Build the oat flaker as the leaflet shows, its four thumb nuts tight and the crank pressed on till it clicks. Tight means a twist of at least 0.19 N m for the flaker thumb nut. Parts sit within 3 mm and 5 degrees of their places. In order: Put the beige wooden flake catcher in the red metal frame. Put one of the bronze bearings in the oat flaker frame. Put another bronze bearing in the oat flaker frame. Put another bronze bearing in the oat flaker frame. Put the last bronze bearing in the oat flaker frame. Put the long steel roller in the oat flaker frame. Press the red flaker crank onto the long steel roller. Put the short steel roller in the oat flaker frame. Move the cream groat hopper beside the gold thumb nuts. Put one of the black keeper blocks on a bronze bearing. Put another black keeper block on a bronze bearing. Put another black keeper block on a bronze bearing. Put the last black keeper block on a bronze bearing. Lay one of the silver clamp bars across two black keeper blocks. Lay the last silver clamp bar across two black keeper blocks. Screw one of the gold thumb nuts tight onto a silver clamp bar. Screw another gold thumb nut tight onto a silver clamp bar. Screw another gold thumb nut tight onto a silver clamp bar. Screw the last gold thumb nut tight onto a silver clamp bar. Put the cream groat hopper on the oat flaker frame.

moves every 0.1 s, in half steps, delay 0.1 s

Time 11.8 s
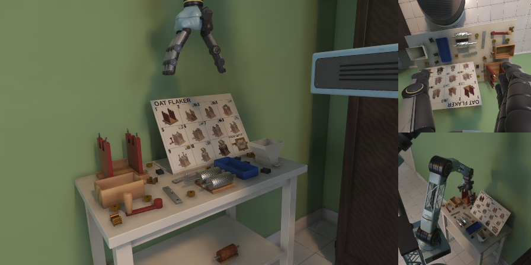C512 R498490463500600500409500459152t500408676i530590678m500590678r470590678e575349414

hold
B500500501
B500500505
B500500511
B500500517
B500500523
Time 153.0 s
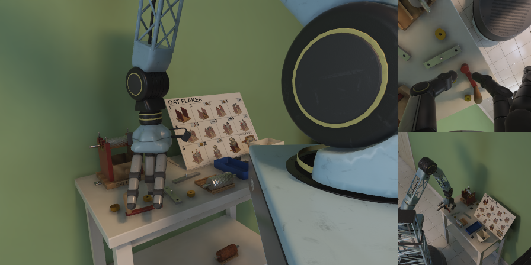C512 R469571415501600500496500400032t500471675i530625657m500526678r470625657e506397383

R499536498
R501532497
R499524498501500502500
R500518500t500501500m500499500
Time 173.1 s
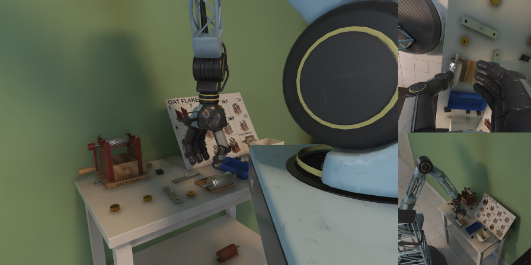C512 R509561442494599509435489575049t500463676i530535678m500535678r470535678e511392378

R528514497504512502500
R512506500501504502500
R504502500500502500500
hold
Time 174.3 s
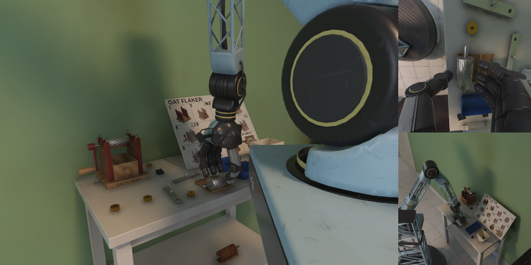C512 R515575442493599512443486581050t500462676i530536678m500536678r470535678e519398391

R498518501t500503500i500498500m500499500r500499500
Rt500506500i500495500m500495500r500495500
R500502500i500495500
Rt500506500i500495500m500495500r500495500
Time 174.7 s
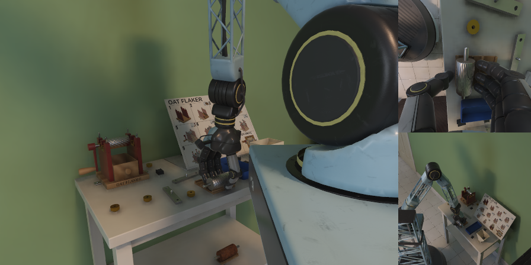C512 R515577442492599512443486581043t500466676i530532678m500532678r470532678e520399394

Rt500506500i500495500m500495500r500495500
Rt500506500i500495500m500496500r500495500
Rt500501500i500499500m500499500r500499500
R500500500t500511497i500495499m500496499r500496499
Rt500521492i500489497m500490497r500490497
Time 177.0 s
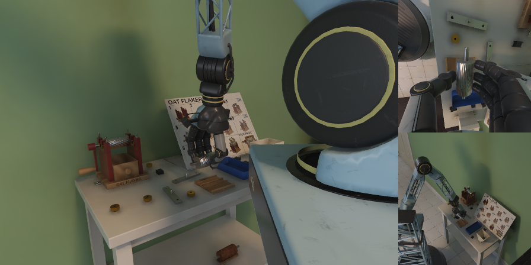C512 R497555446490596526445473579033t500471676i530528678m500528678r470528678e512388370

R417448522525502511500
R429456517522500510500
R438462517520500509500
R439464516518500510500
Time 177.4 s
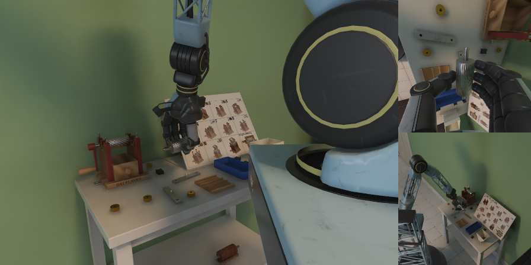C512 R480546451484589542448456573033t500471676i530528678m500528678r470528678e515385366

R439466516517498513500e547498520
R442466516517498513500e541500522
R434464519518498515500e530502522
R415460521521496520500e525510529
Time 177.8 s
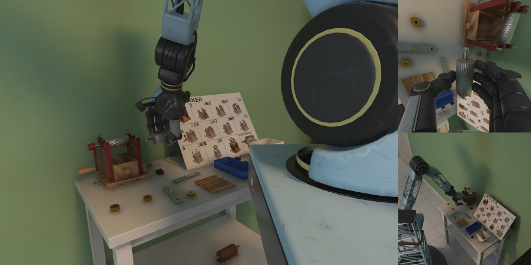C512 R469540455477583551451445568033t500471676i530527678m500528678r470527678e522385370

R398458529523496523500
R390464531522494524500
R389480529521494523500
R403510528517494520500
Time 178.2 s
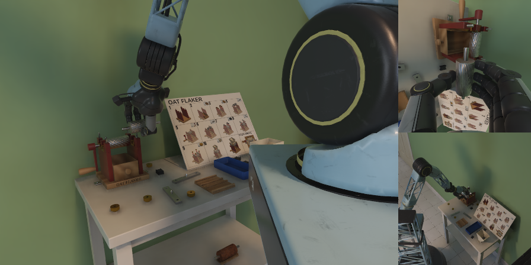C512 R443533462462567564460426555033t500471676i530527678m500527678r470527678e521390379

R420534523513494518500e479560590
R456546512507496512500e488556580
R488540503504498507500
R501522497
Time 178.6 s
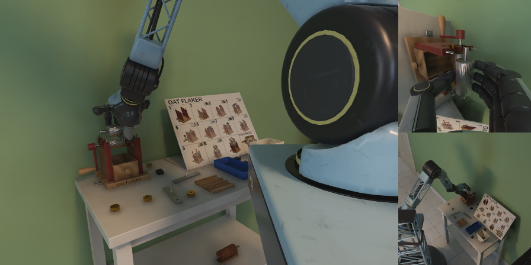C512 R432541466455560566465420549033t500471676i530527678m500527678r470527678e517401395

R501510497
R500502500501500502500
hold
hold
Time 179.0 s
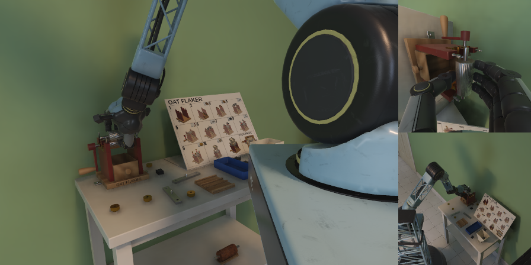C512 R431543466454559567466419548033t500471676i530527678m500527678r470527678e517402397

Rt500529488i500486496r500486495
hold
hold
R499504498
R499512498500498500500
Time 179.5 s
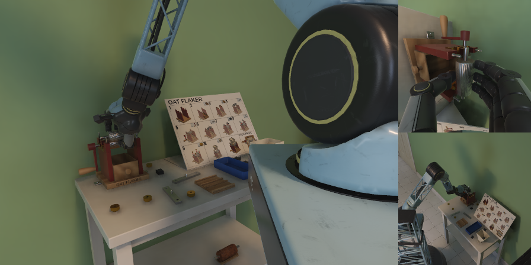C512 R431544466454559567466419548033t500471676i530527678m500527678r470527678e516403397

R500514500
R502510499
R501504497
hold
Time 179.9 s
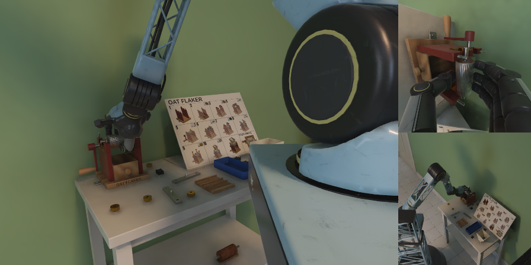C512 R431547466454559566466419548033t500471676i530527678m500527678r470527678e516405400

hold
hold
R502498499
R502502499
R502506499
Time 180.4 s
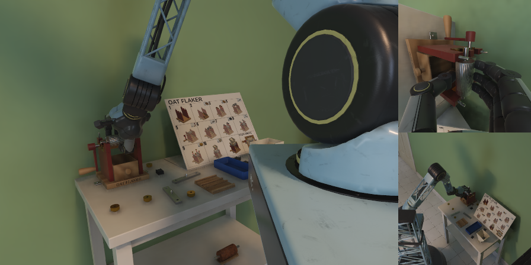C512 R431548466454559566466419548033t500471676i530527678m500527678r470527678e515405400

R500506500
R501506497
R501504497
R501504497
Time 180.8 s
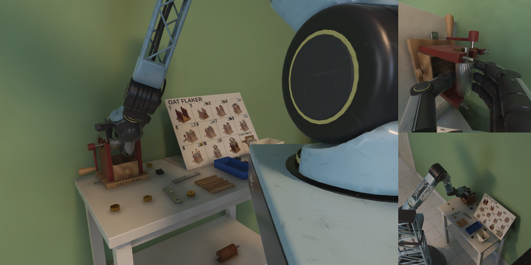C512 R431550466454559566466419548033t500471676i530527678m500527678r470527678e515407402

R502504499
R502504499
R502504496
R502504496
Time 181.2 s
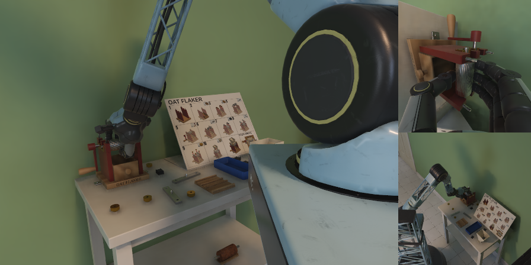C512 R431551466454559566466419548033t500471676i530528678m500527678r470527678e514408403

R501506497
R501496497
hold
hold
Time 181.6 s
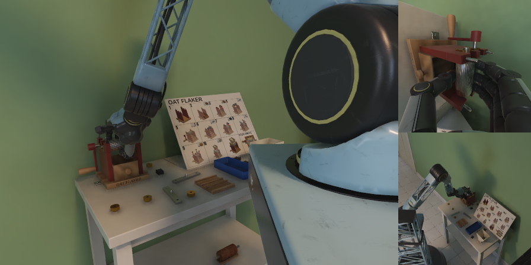C512 R431551466453558566466419548033t500471676i530528678m500527678r470527678e514408403

R501496497500500500500
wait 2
R501498497t500517495i500492498m500492498r500492498
Rt500502500i500499500m500499500r500499500
Rt500499500i500501500m500501500r500501500
hold
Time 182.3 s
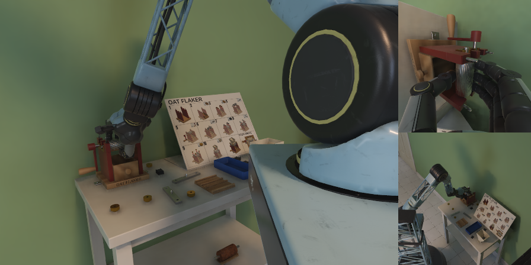C512 R431551466453558567467419548036t500469677i530528678m500528678r470528678e514408403

Rt500501499i500501500m500501500r500501500
Rt500501499i500502500m500502500r500502500
Rt500497499i500505500m500505500r500505500
Rt500495499i500506500m500506500r500506500
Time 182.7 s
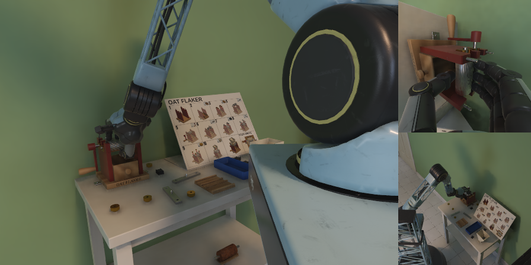C512 R431551466453558566466419548039t500467677i530529678m500529678r470529678e514408403

Rt500495499r500504500
Rr500502500
R502500499t500499500
R507490489t500501500
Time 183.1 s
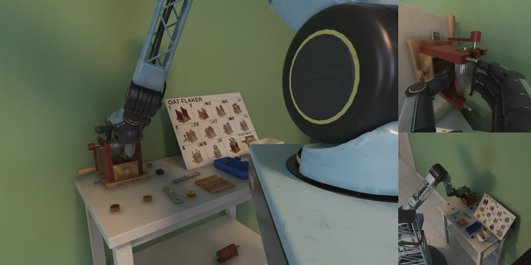C512 R431551466453558566466419548049t500462676i530535678m500535678r470534678e514408403

R515476479
R533460466499500498500
R551452460498500497500t500499500i500501500m500501500r500502500
R581460479497502490500t500495500i500505500m500505500r500505500
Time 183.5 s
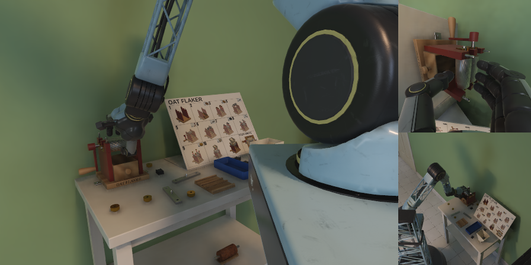C512 R438543459454559566466419548048t500463676i530535678m500535678r470534678e519399394

R609478507493506485500t500492500i500508500m500508500r500509500e551454448
R620492525489506481500t500489500i500510500m500511500r500511500e550464458
R624500535487506478500t500488500i500511500m500511500r500512500e540470462
R622502539484506474500t500488500i500512500m500512500r500512500e525474464
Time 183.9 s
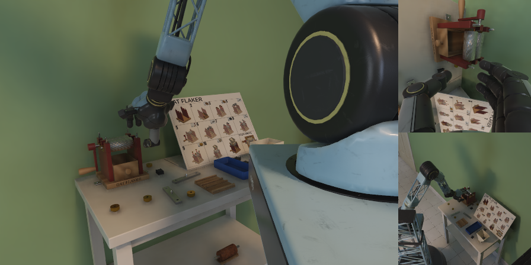C512 R460540462463567564459426554065t500455676i530543678m500543678r470543678e529391384

R621506542482508474500t500487500i500512500m500512500r500512500
R610506539481506476500t500489500i500511500m500510500r500510500
R595506534483506480500m500507500
R590506532481506481500
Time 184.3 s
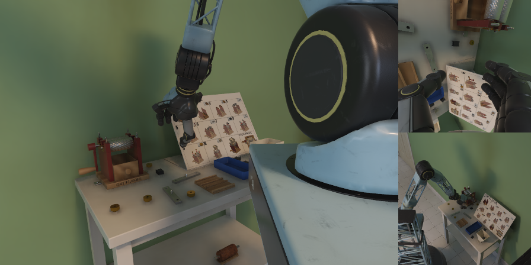C512 R484542469478580556450442564091t500442676i530557679m500556678r470557678e531387379

R585506533480504482500
R586508534481502484500
R595510538478502483500
R607510543474504483500e474522530
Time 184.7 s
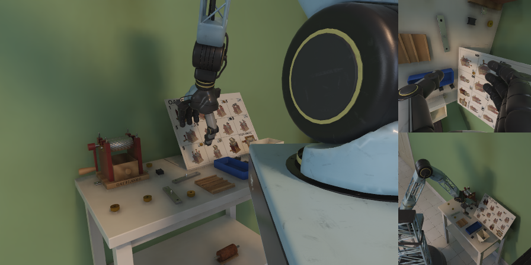C512 R507544477490590542445460573096t500440676i530559679m500559678r470558678e524389379

R614512546472504484500
R623514549470502485500
R621516549470500490500
R619516547471500494500
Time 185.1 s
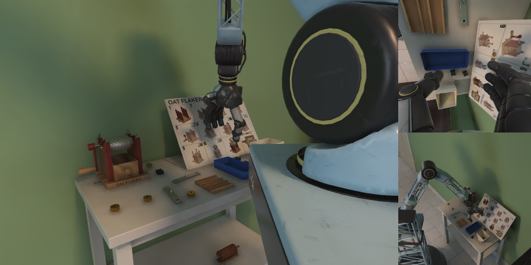C512 R529546485499597523443480580096t500439676i530559679m500559678r470559678e526396392

R619516547475502497500
R614516546477502497500
R598516539481500500500
R575516527488500500500
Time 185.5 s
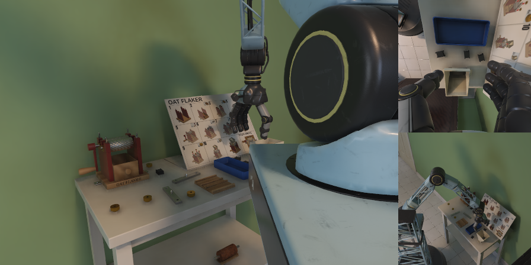C512 R557550496501600503443498582096t500439676i530559679m500559678r470559678e535407407

R548512518496500500500
R522506510
R509502504500500500500
hold
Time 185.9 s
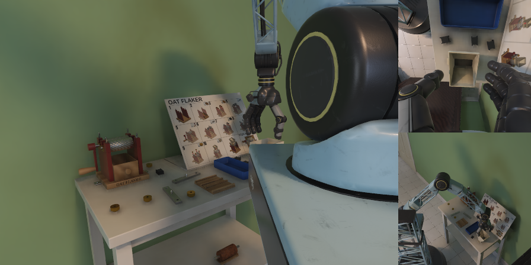C512 R564552498500600500443500582096t500439676i530559679m500559678r470559678e539410411

hold
R500500500
hold
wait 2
R503522498
